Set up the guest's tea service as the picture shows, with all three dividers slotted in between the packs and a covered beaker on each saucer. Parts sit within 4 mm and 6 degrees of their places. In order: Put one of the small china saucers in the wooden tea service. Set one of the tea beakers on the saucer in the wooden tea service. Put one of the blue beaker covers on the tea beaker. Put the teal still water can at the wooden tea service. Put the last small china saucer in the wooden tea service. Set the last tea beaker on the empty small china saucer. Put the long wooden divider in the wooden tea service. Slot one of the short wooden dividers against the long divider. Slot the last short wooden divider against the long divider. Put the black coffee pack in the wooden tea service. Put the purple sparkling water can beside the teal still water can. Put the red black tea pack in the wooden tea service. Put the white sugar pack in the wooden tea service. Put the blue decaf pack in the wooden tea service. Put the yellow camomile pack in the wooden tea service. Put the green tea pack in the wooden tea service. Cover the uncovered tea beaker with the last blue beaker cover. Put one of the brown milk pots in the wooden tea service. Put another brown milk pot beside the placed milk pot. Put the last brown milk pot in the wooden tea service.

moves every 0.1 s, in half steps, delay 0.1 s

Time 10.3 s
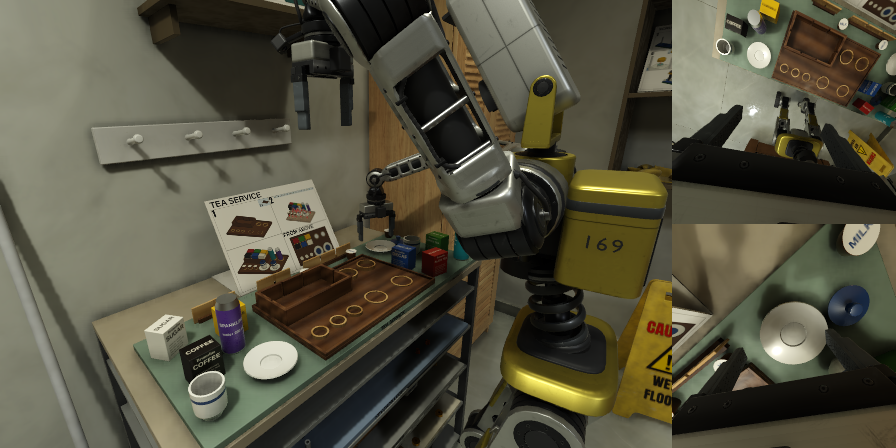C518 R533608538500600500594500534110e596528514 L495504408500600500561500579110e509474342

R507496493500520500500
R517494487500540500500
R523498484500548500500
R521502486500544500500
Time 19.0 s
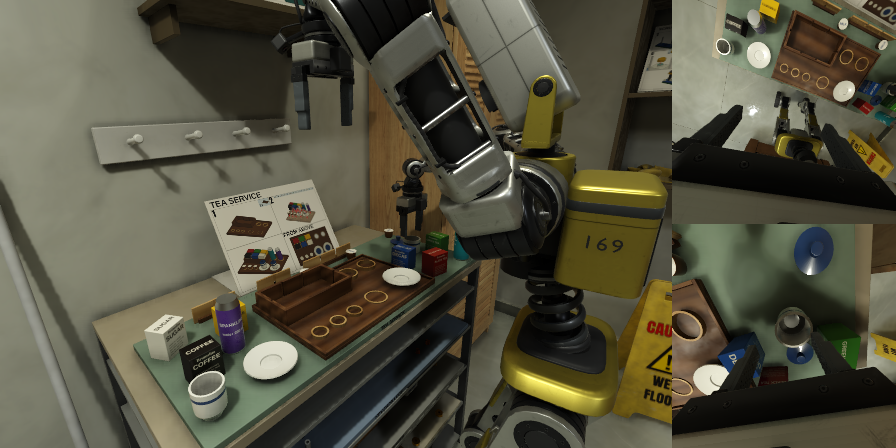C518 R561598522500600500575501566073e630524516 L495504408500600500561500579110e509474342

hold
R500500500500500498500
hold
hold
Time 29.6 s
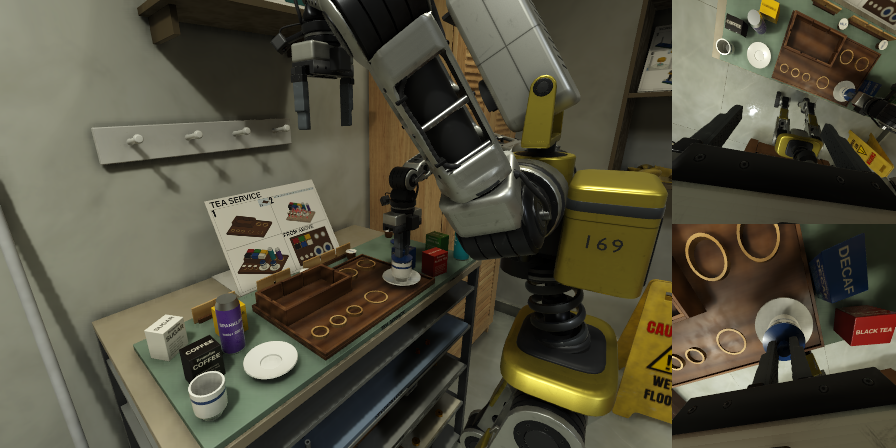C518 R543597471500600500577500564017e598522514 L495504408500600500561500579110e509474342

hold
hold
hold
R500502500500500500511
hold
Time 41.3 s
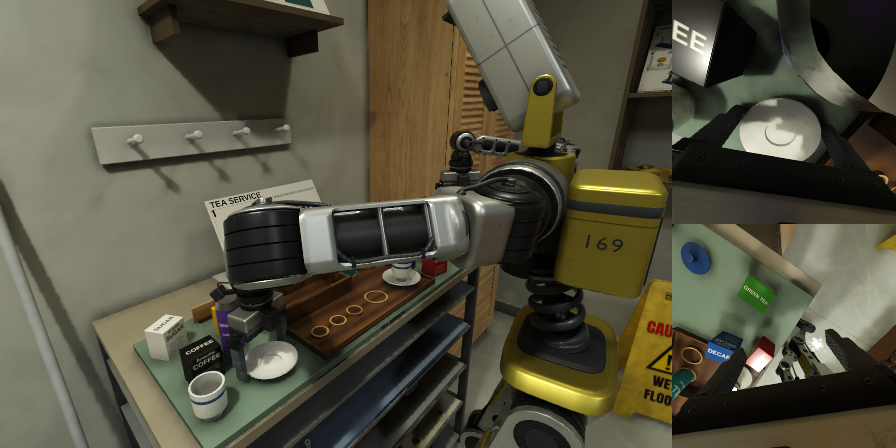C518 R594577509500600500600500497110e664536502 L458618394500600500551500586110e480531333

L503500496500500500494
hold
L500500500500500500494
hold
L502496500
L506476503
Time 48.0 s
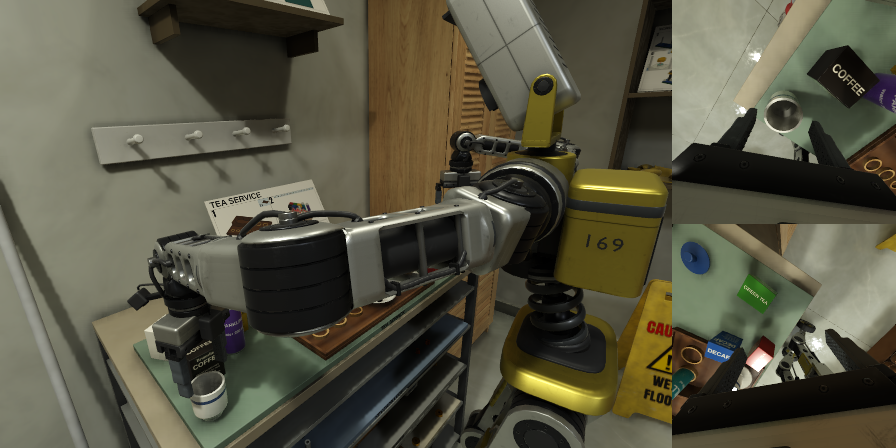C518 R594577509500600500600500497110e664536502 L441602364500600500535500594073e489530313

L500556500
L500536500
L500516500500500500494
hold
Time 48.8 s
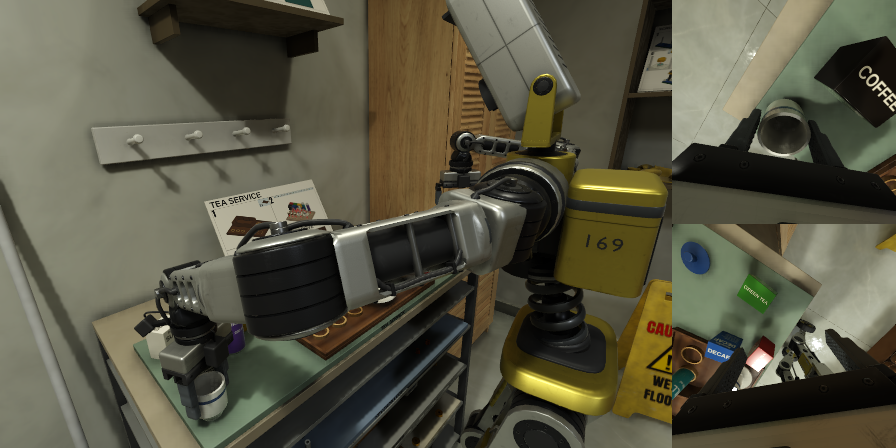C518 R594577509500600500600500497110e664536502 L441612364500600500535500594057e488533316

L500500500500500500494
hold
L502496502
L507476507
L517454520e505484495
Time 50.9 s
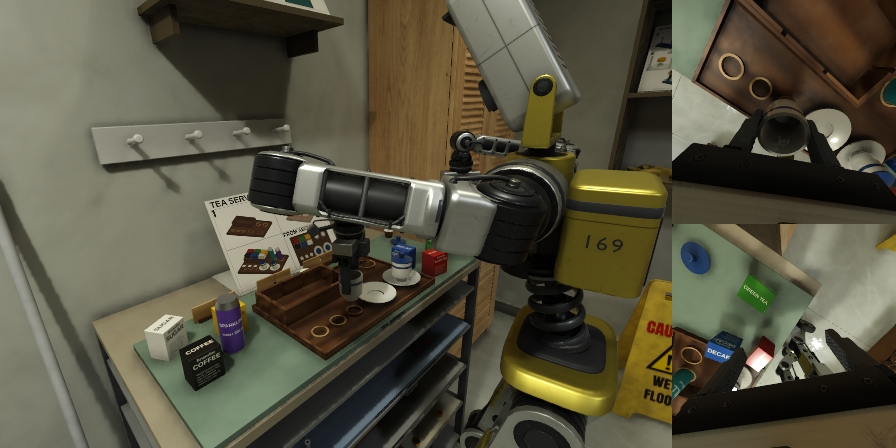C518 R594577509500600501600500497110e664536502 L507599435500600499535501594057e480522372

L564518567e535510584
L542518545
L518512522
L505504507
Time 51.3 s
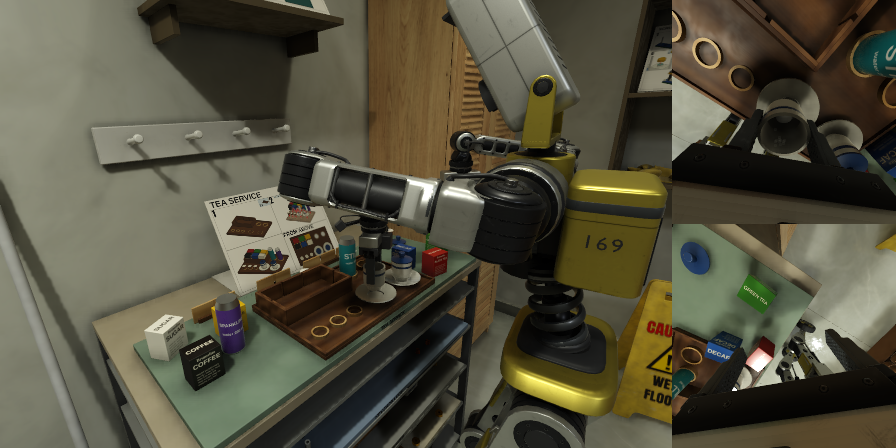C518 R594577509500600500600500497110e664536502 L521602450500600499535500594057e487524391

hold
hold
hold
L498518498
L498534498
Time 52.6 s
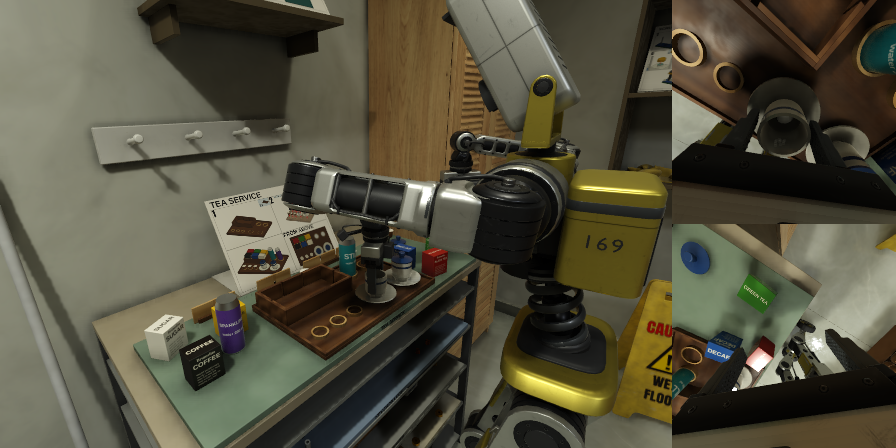C518 R594577509500600500600500497110e664536502 L522609451500600500535500594067e487528393

L500470500
L498442498
L497408493
L491390482e494436466
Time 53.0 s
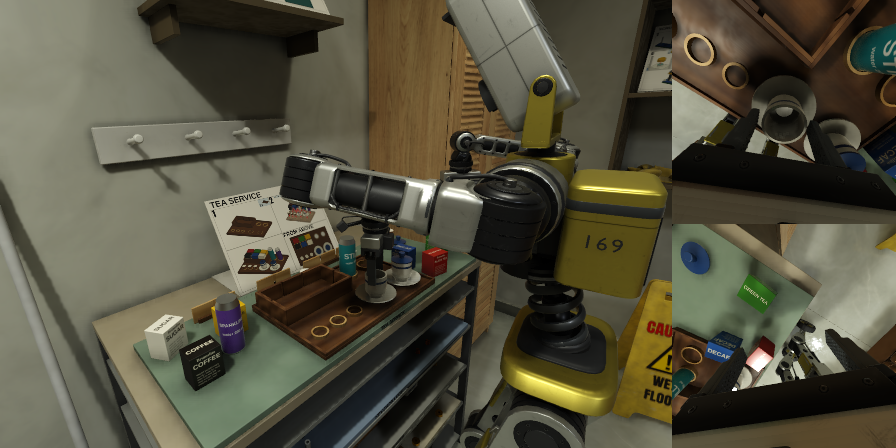C518 R594577509500600500600500497110e664536502 L522600450500600500535500594067e487525391

L471408448e481442431
L452440409500500500524
L442462389
L441470385500500500527
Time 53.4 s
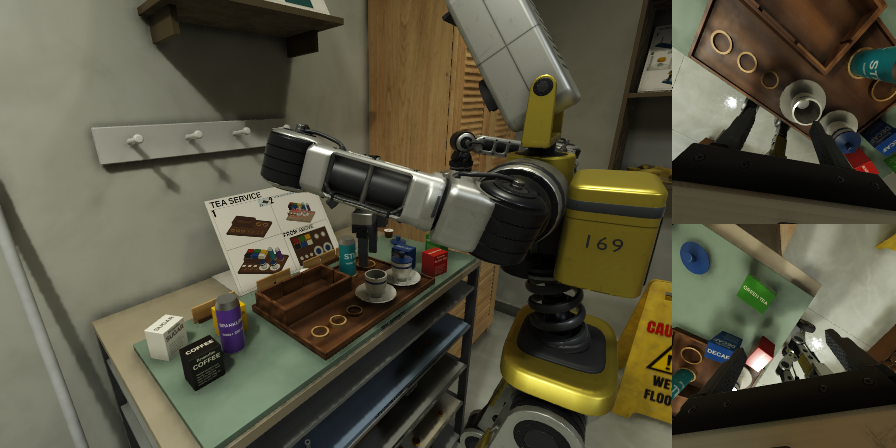C518 R594577509500600500600500497110e664536502 L515583437500600501535499594089e483514377

L439476382
L440480380e501504356
L438486380
L438492380498500500507
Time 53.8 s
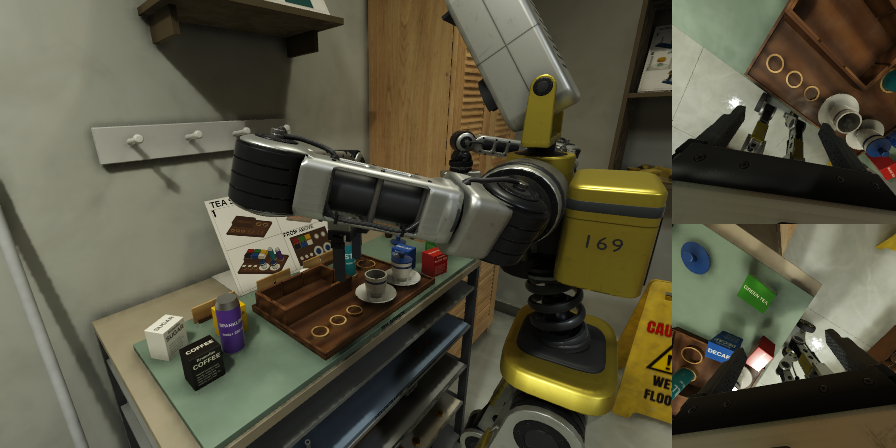C518 R594577509500600500600500497110e664536502 L502577412500600501535499594102e480514347

L439500382
L442502387
L452502409
L467502437
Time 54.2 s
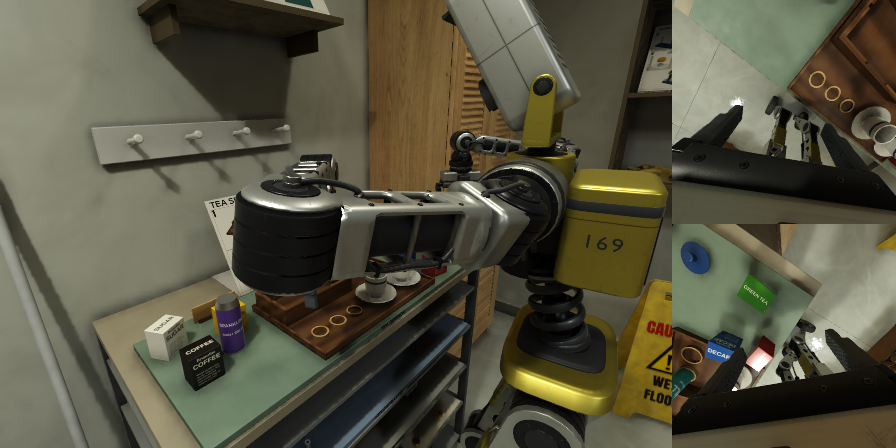C518 R594577509500600500600500497110e664536502 L490577388500600501535499594109e487523318

L482504466
hold
hold
hold
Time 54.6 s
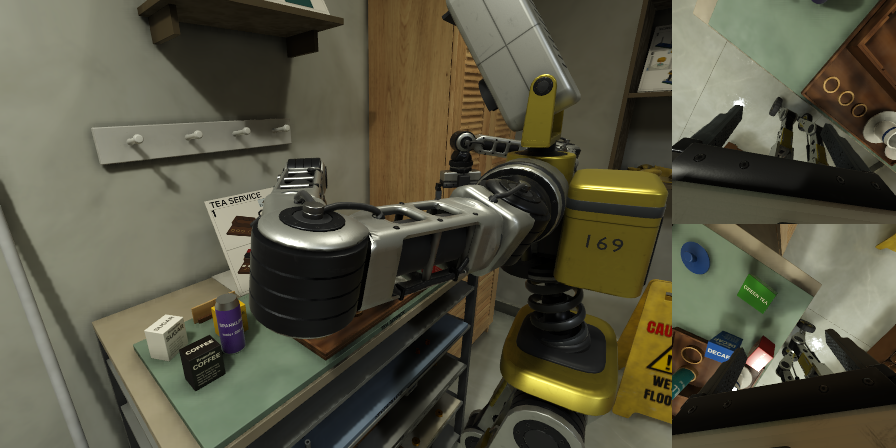C518 R594577509500600500600500497110e664536502 L487577382500600501535499594109e492527310

B500500497
B500500488
B500500474
R502500500 B500500460
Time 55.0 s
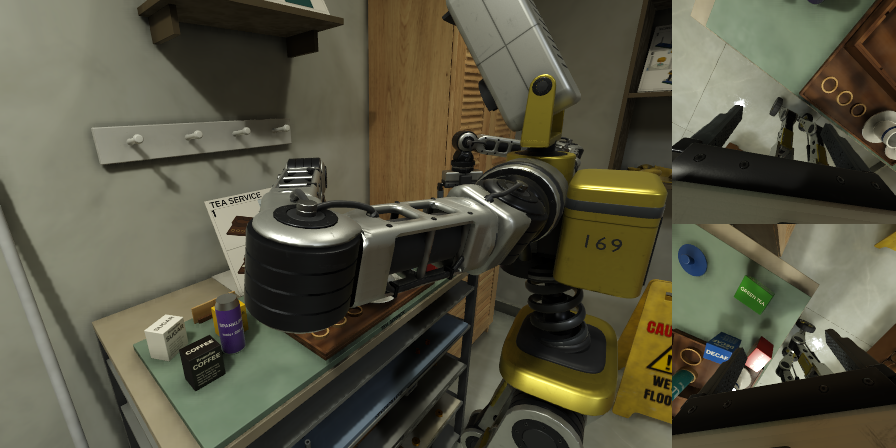C518 R596577509500600501600500494110e666536501 L486577384500600500537499593109e491527311

L500500502 B500500448
R502500500 L500500502500502500500 B500500438
R502500500500502500500 B500500431
B500500426
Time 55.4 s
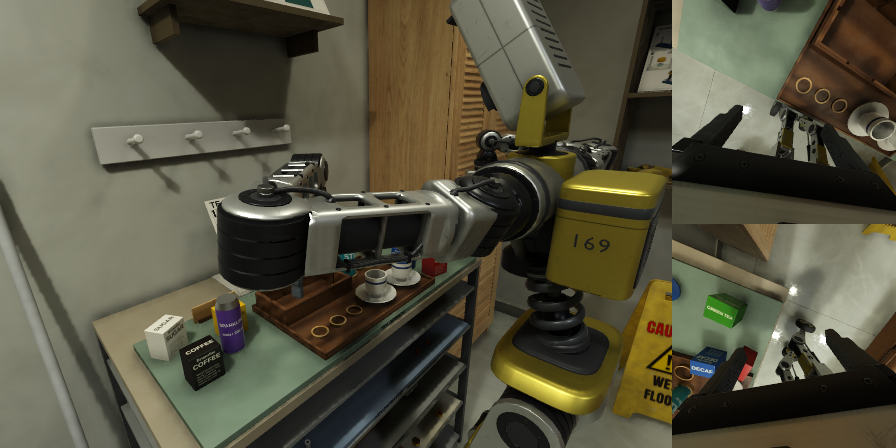C518 R615577507500600500598500478110e681536490 L487577402500600500552500585109e480526328

B500500424
B500500424
B500500428
B500500434
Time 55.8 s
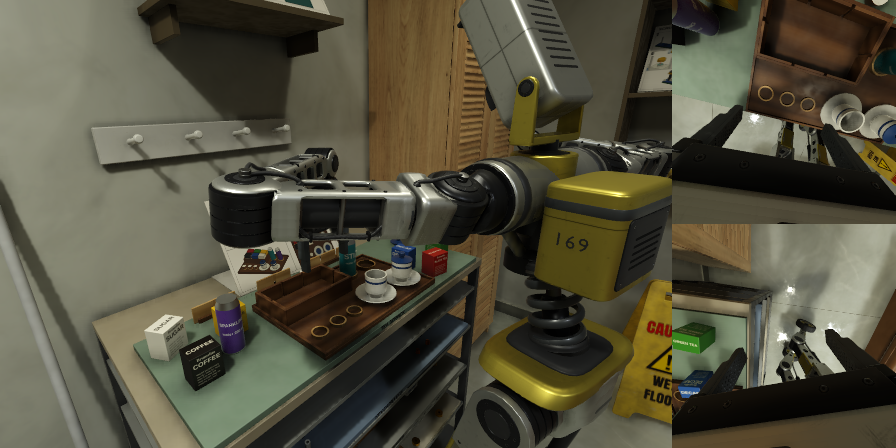C518 R641577499500600500590500456110e701536468 L492577426500600500570500571109e469526355

B500500443
B500500454
B500500466
R498500500 B500500479
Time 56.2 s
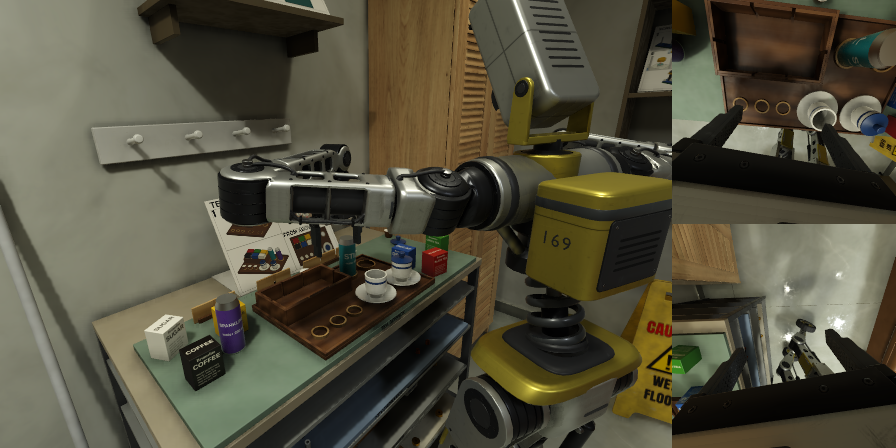C518 R657577491500600500582500443110e712536448 L499577442500600500580500559109e464526377

R498500502
R498500502500498500500 L498500498500498500500
hold
hold
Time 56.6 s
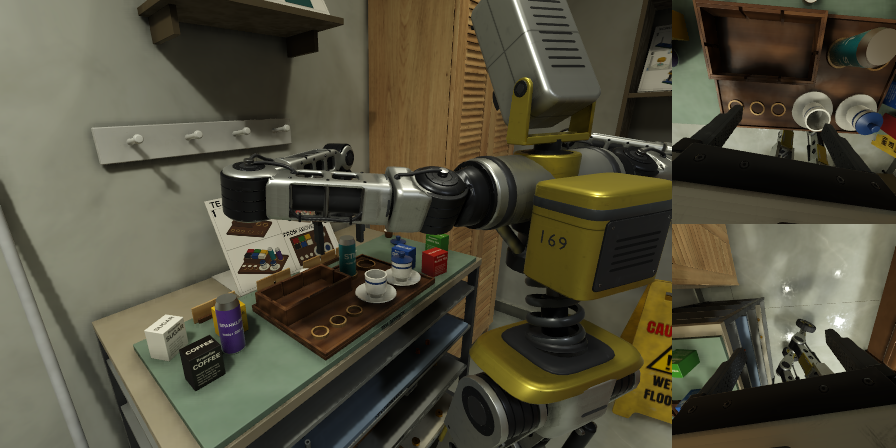C518 R659577489500600500581500441110e714536444 L500577444500600500581500558109e464526382

hold
L496488520500512500491
L491480545500526500467
L486488581500546500500
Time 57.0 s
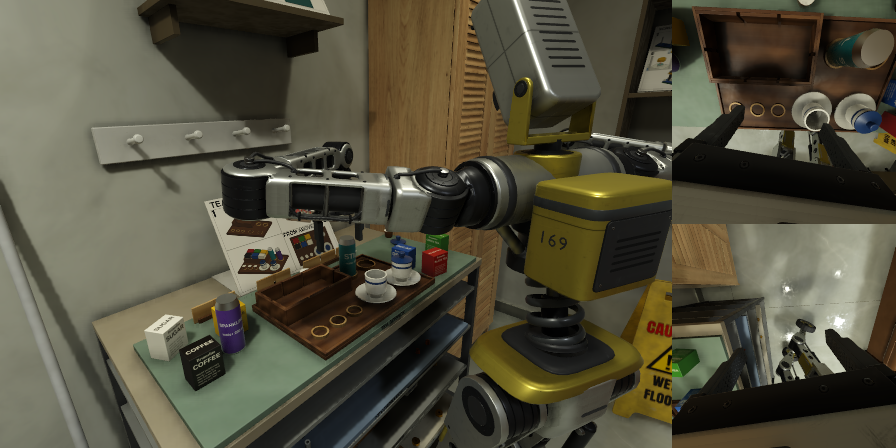C518 R659577489500600500581500441110e714536444 L499576447500600500585500553089e464526383

L481504606500564500476
L479514620500572500500
L478516624502572500480e525486603
L480520624502572500500e532492600
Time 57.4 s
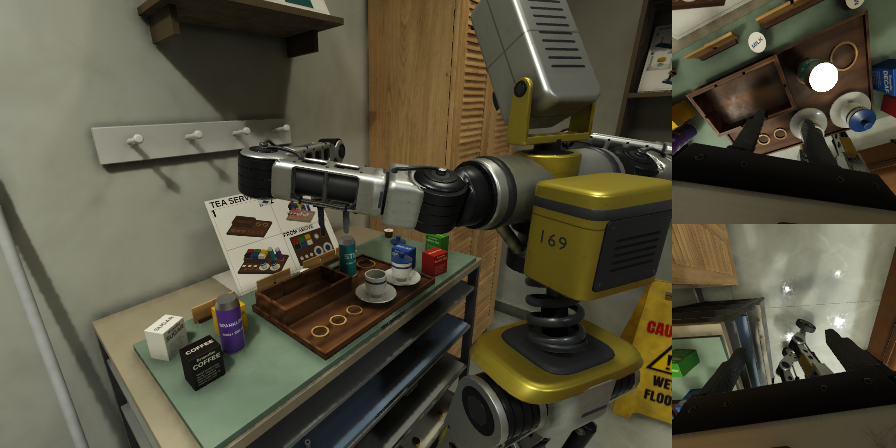C518 R659577489500600500581500441110e714536444 L495576469501600499599499511038e466522400

L478528622502572500500e538504599
L480548616502568500500e543520596
L481566608502564500488e548532591
L481584596502558502500e552546588
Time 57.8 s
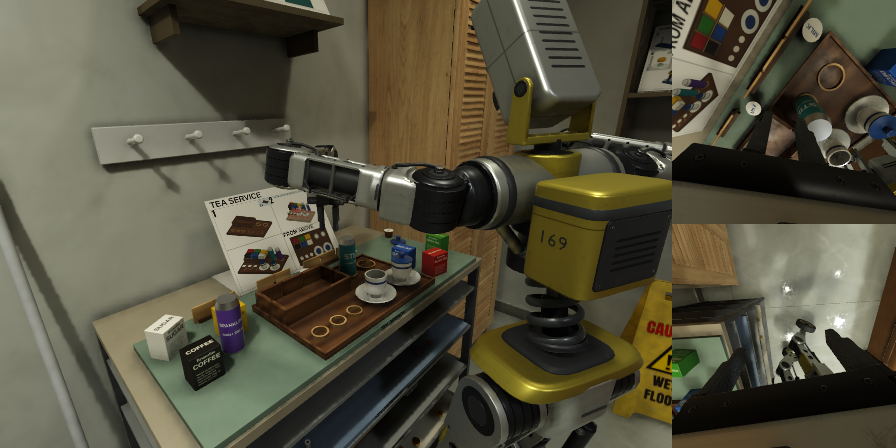C518 R659577489500600500581500441110e714536444 L491584494501600499592499461020e474523422

L484590584502552502500e556554578
L487578565502540500500e551550563
L491556545502526500500e542536545
L495530524502512500500
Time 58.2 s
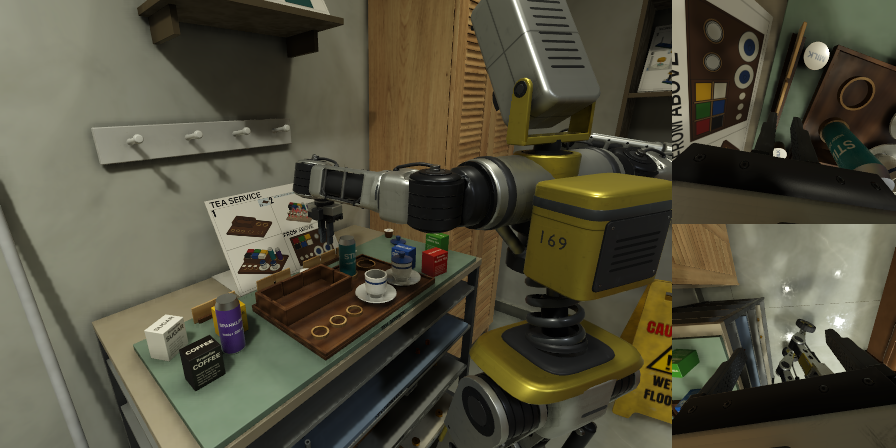C518 R659577489500600500581500441110e714536444 L488601510501600499574499432020e485533438

hold
hold
hold
hold
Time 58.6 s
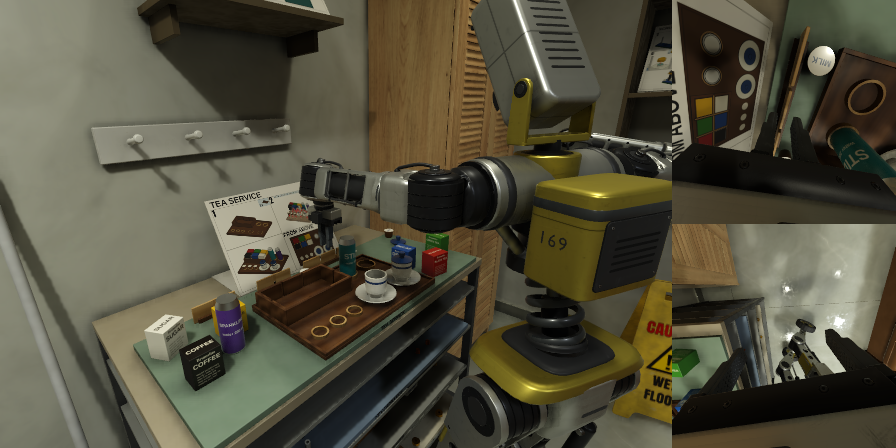C518 R659577489500600500581500441110e714536444 L488603512501600500571499430020e489535441

L502522502500502500500
L506542503500504500500
L506552503
L502546500
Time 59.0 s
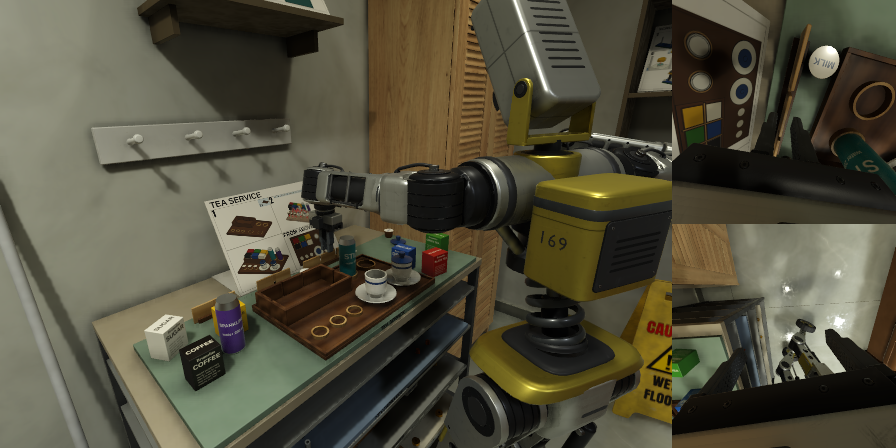C518 R659577489500600500581500441110e714536444 L489609512501600499570499429020e489538442

L500530500
L500514500502500500494
hold
L500502500500500500494
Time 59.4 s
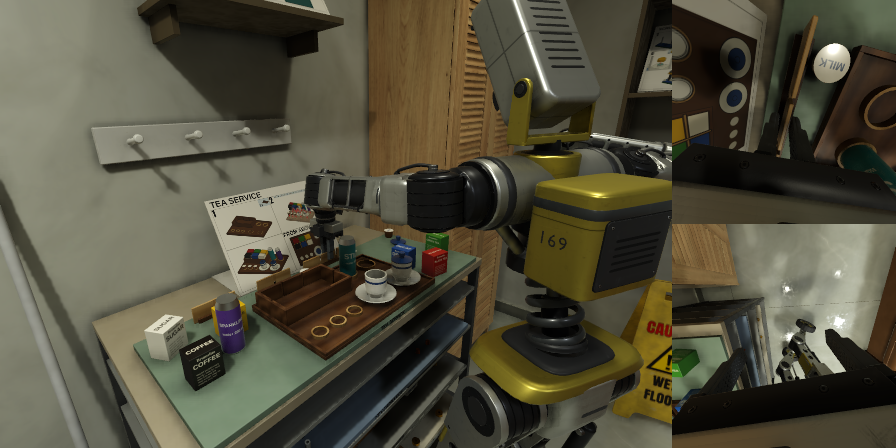C518 R659577489500600500581500441110e714536444 L489614513501600500570500429014e491542443

hold
L500500500500500500497
hold
L498500500500500500497
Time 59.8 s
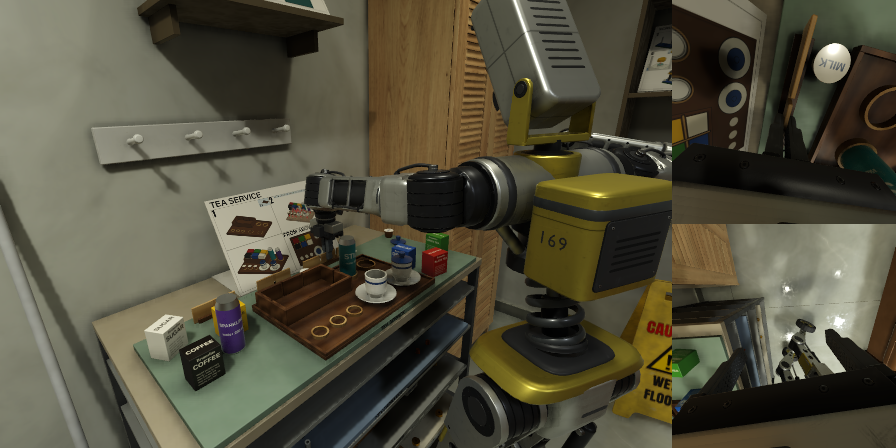C518 R659577489500600500581500441110e714536444 L489614513501600500570500429004e491542443

hold
L500496500
L500474500500500502504
L500450498
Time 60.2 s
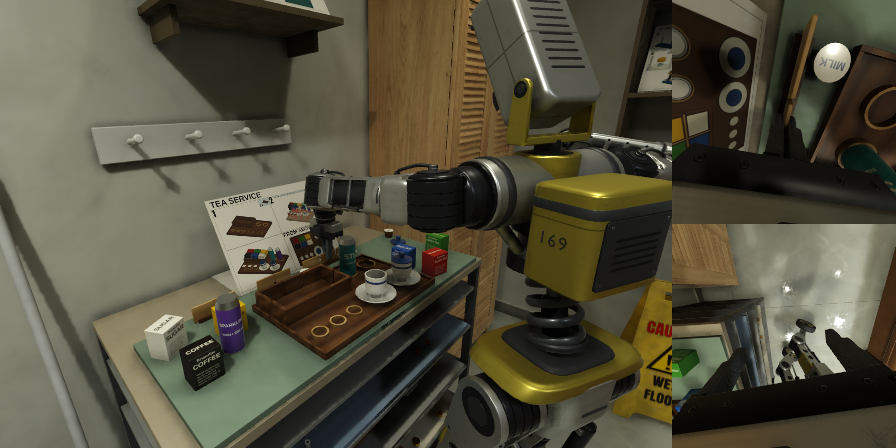C518 R659577489500600500581500441110e714536444 L489614512501600500570499429003e491542443

L498428489500500500500
Re500500500 L493418474e463448468
L487416442
L482420415
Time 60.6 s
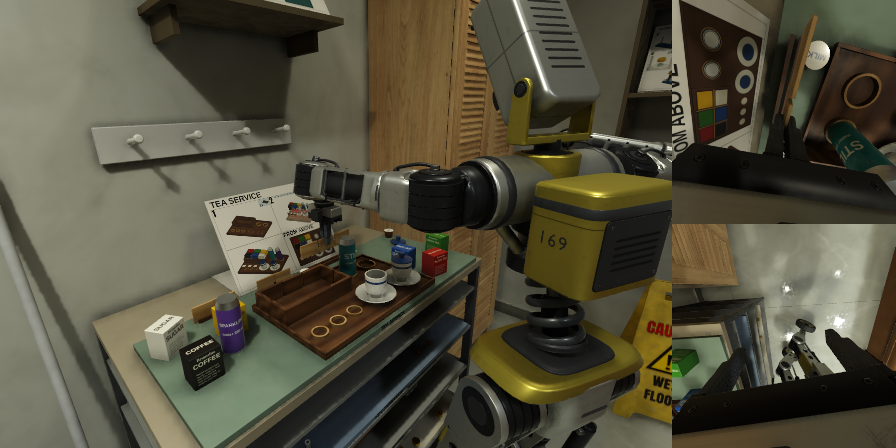C518 R659577489500600500581500441110e714536445 L488598509500600500570500429004e486534439

L476424402
L477424398
L477426396e454470399
L475428395e463476397
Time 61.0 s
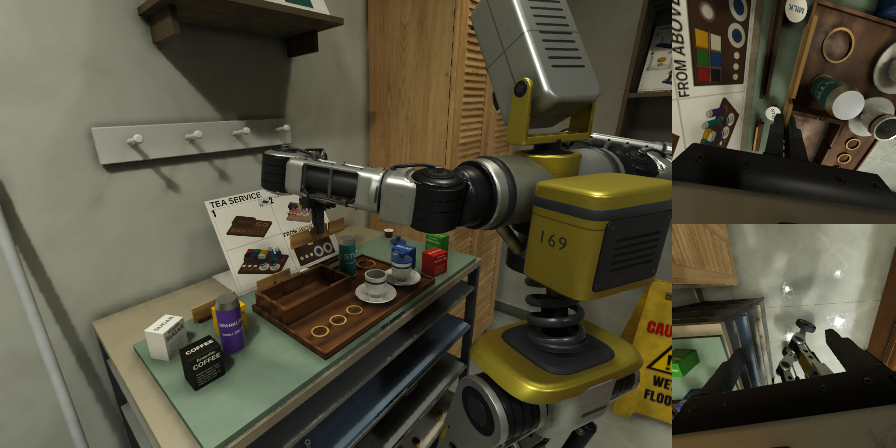C518 R659577489500600500581500441110e714536444 L483582488500600501570501429004e472525419

L474440391e469490396
L475460389e475504395
L477514400
L482568415
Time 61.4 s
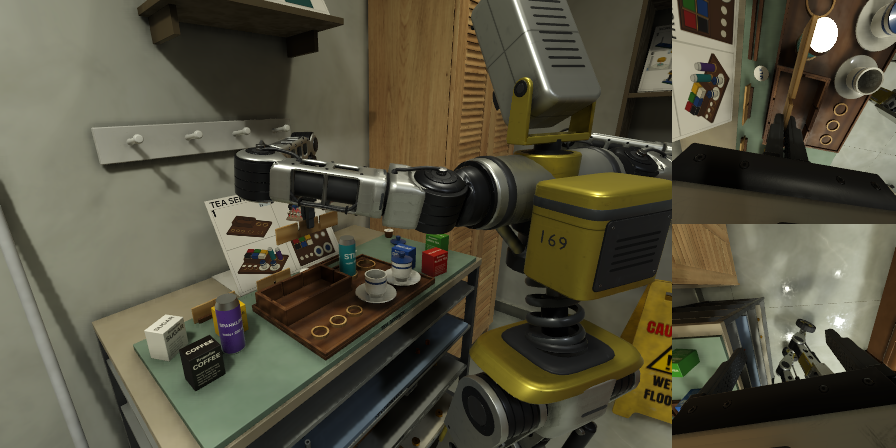C518 R659577489500600500581500441110e714536444 L478571465500600501570501429004e465523397

L486602438
L490608457
L495590475
L498564487
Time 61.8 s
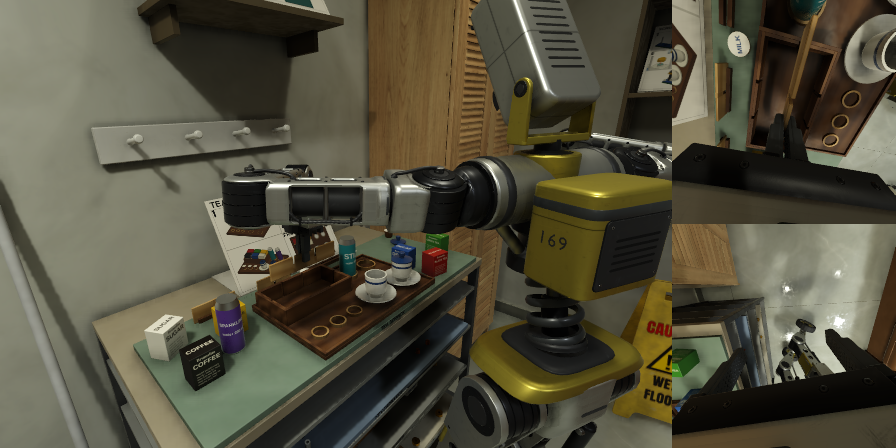C518 R659577489500600500581500441110e714536444 L475592453500600500570499429004e464530383

L498534498
hold
hold
hold
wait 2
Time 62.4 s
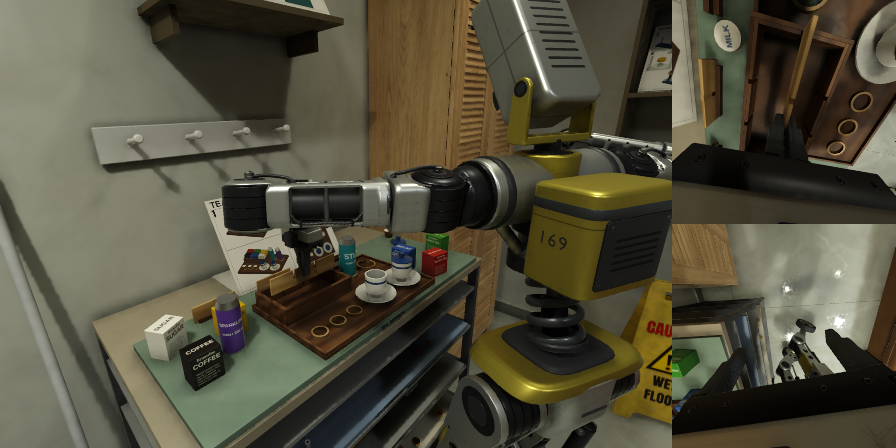C518 R659577489500600500581500441110e714536444 L475598452500600500570500429004e464532382

hold
L500506500502500498500
L500512500505500497500
L500514500503500496500
L500510500
L498506500
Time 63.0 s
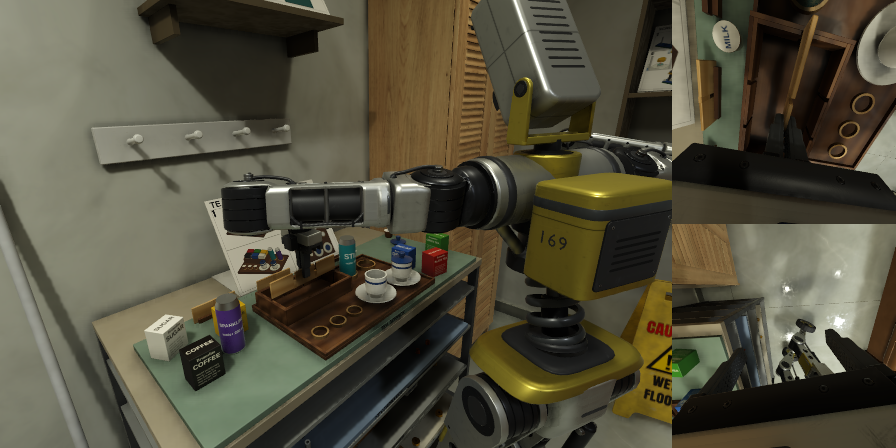C518 R659577489500600500581500441110e714536444 L475600452502600502570500429004e464533381

L496504497
L498508498
L500510498498500502500
L500508500
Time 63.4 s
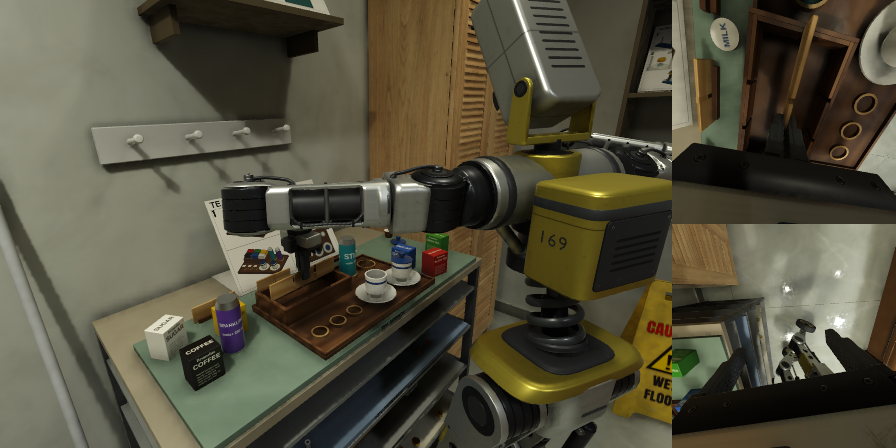C518 R659577489500600500581500441110e714536444 L475602452502600502570500429004e464533381

L500502500
hold
hold
L502510500500500502500
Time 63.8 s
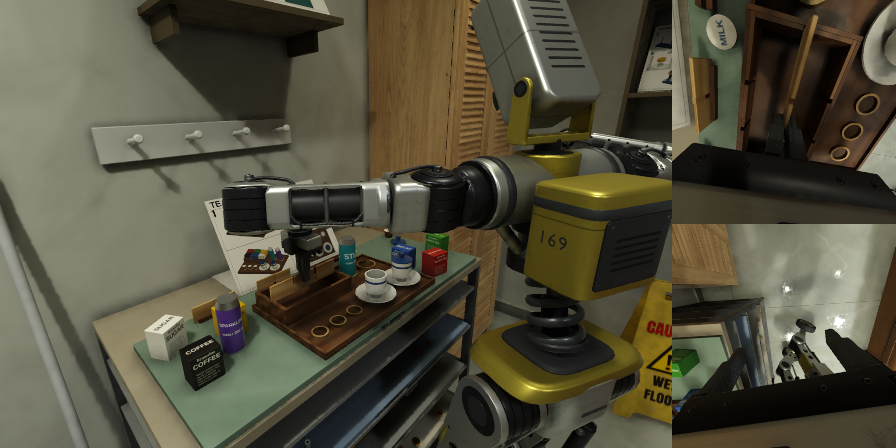C518 R659577489500600500581500441110e714536444 L475603452501600501570499429004e464533382

L502522500
L502526502498500502500
L500524500
L500526500
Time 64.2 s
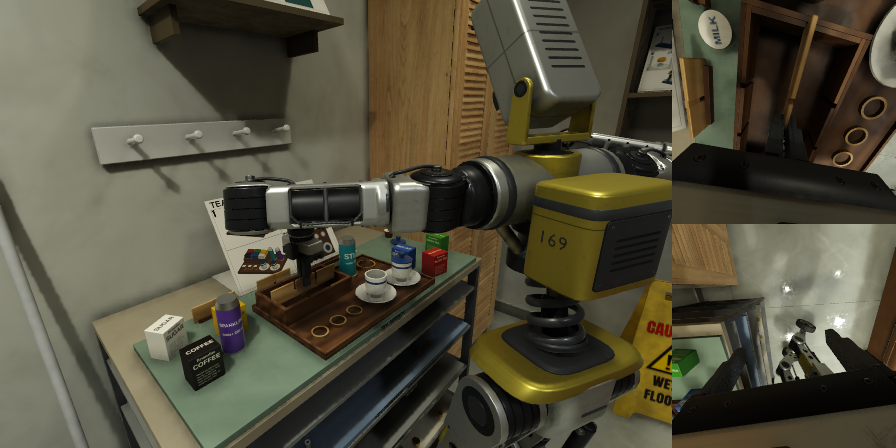C518 R659577489500600500581500441110e714536444 L475607452500600499570499429004e464534383

L500526500e499500506
L500522500e499498506
L500514500e497500504
L500506500e500500502
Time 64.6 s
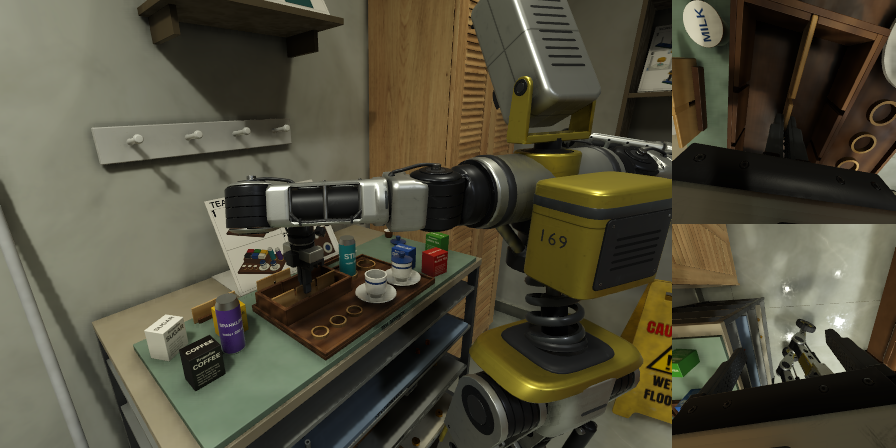C518 R659577489500600500581500441110e714536444 L475612452500600499570499429004e464534385

L500502500
hold
hold
L500502500500500500512
hold
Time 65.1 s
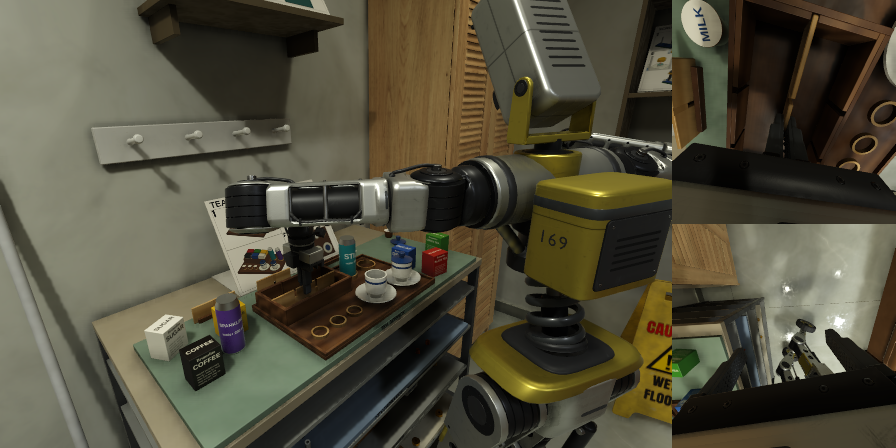C518 R659577489500600500581500441110e714536444 L475612452500600500570500429004e464534385

hold
hold
L500484500
L498454500
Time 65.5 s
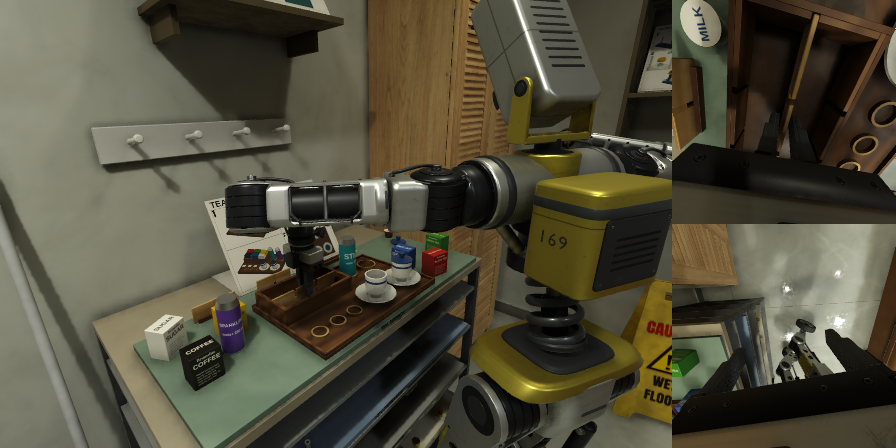C518 R659577489500600500581500441110e714536444 L475612452500600500570499429016e464534385

L473436495
L430438484
L393456475
L374480469
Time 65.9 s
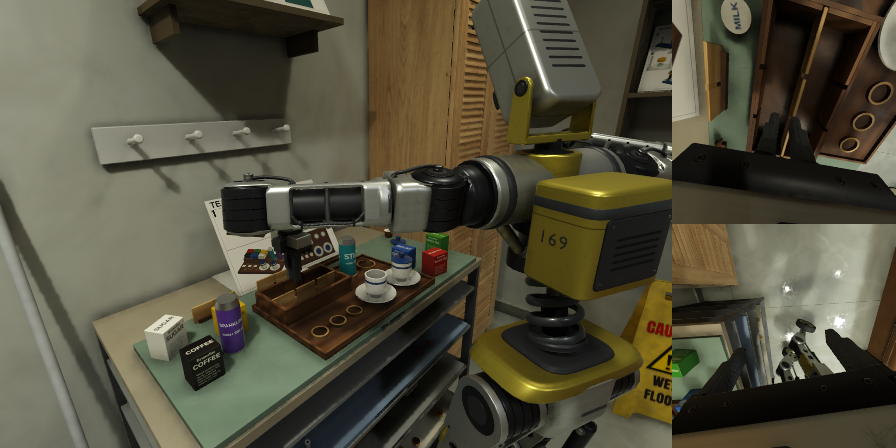C518 R659577489500600500581500441110e714536444 L465600450500600500570500429016e464533380

L366498468
L364508467
L364514467
Re500502500 L366518468e497496538
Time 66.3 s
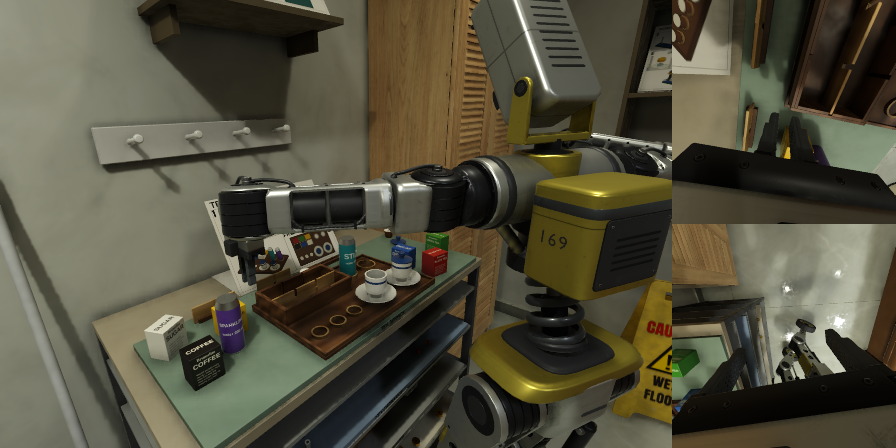C518 R659577489500600500581500441110e714536444 L437599443501600500570499429016e464533377

L383518473500500502504
L410514481
L445512489
L476506497
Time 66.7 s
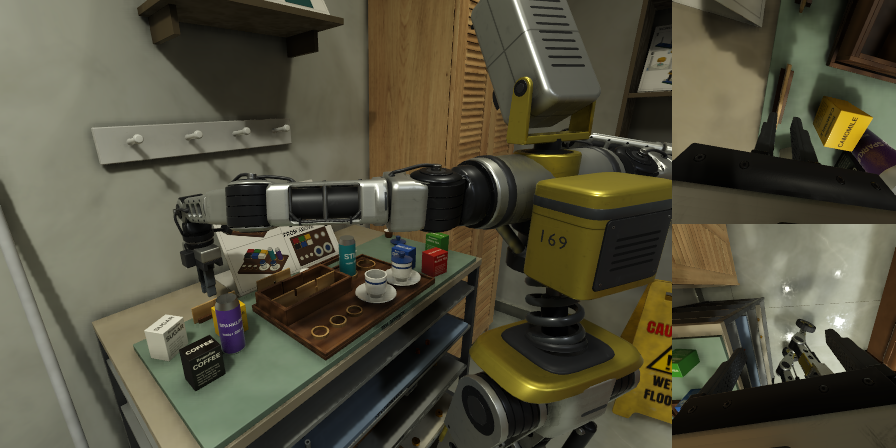C518 R659577489500600500581500441110e714536444 L415603438501600500570499429020e464533386

L494502501
hold
L500500500
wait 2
L500522500
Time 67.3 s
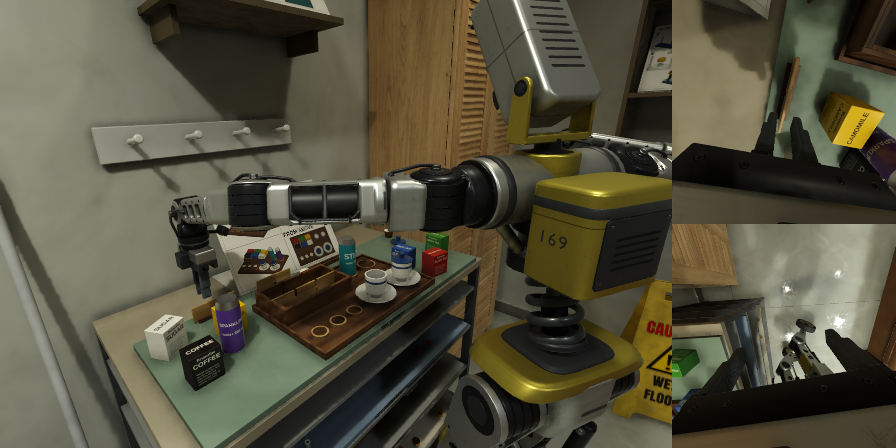C518 R659577489500600500581500441110e714536444 L413603438500600500570499429020e464534388

L498544500
L498552500
L500546500
L500530500
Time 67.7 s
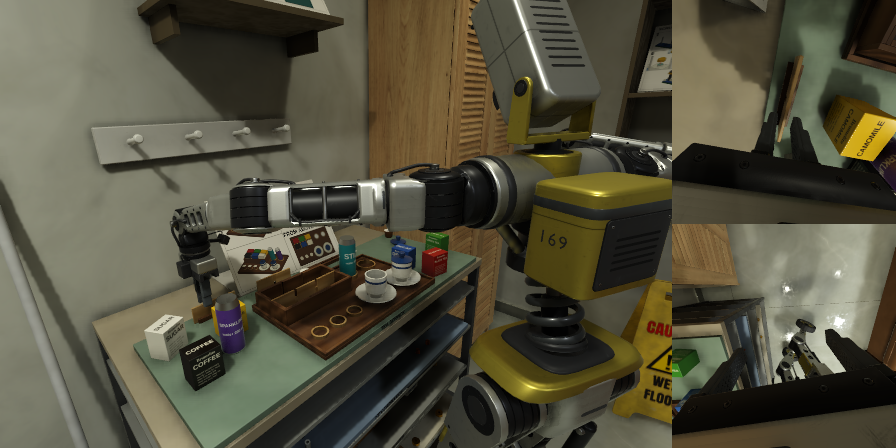C518 R659577489500600500581500441110e714536444 L413610437500600500570499429020e464536390

L500514500500500500494
hold
L500500500500500500494
L500500500
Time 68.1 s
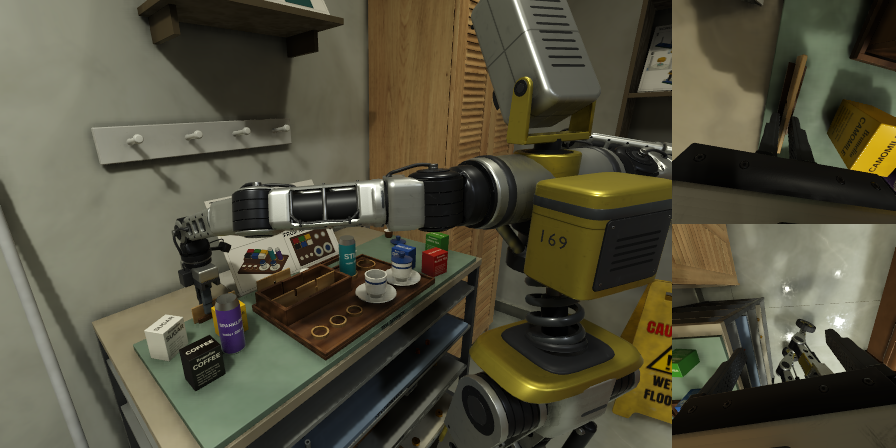C518 R659577489500600500581500441110e714536444 L413614437501600500570499429014e464538391

L500500500500500500497
hold
L500500500500500500497
hold
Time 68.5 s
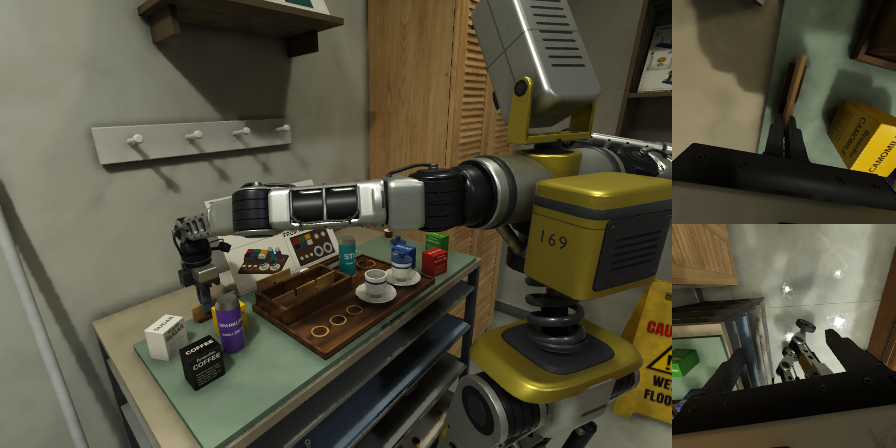C518 R659577489500600500581500441110e714536444 L413614437501600500570499429004e464538391

L500496500
L502472500500500500504
L508444502500494500500
L530422502500476500500
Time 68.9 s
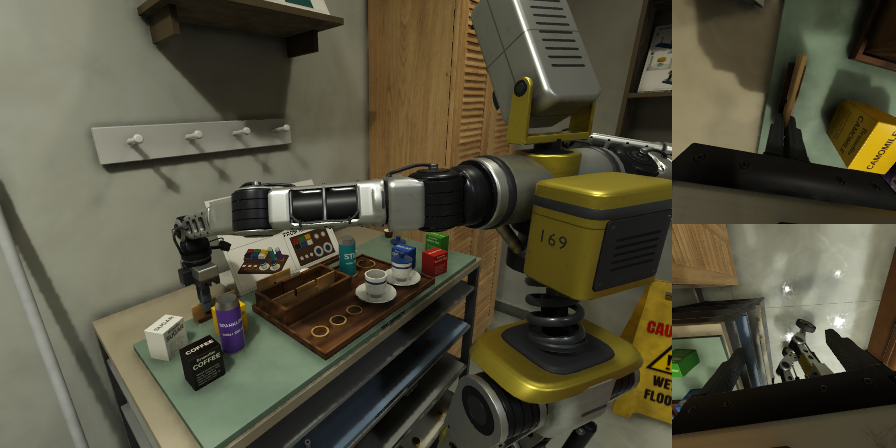C518 R659577489500600500581500441110e714536444 L413612438500600500570499429003e464537391

L556416503500458500500
L580420505500440500500
L598434507500426500500
L608462509500418498500
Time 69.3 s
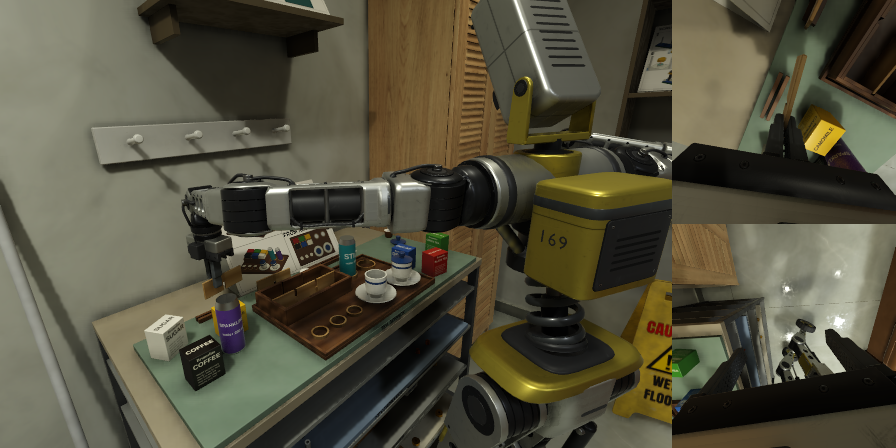C518 R659577489500600500581500441110e714536445 L424595438500600500587500451004e464533379

L612490510500414498500
L614510510498412498500
L617520508498412498500
L617526508500414498500
